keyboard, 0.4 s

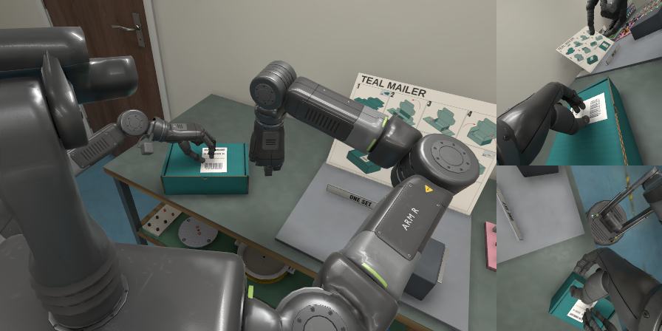R 66 450 578, -3 71 71, 3 71 -71, 28, tips 15 25 125, 23 68 126, 6 69 125, -10 41 66, -21 39 60. L -111 547 688, 41 90 12, -86 43 -27, 14, tips 20 -33 125, 23 -61 125, 7 -61 125, -10 -40 66, -21 -39 59. Base. Camera 1441, 2 65 76, 100 -3 0

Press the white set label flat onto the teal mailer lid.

R> x1 L> a1 w41 z12 thumb -3 0 -1
